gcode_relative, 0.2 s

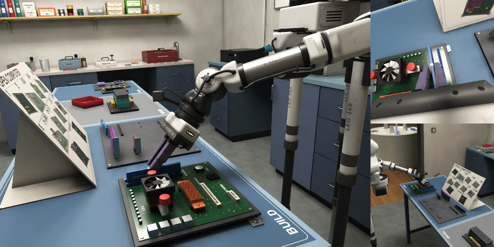R 749 251 55, 66 7 -75, 10 -99 -1, 13. Base. Camera 805 848 335, -21 -93 -30, -97 23 -5

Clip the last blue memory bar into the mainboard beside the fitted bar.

G91 G1 X2.3 Y-6.4 Z18.4 A0.0 B0.0 C-1.3 S22.3
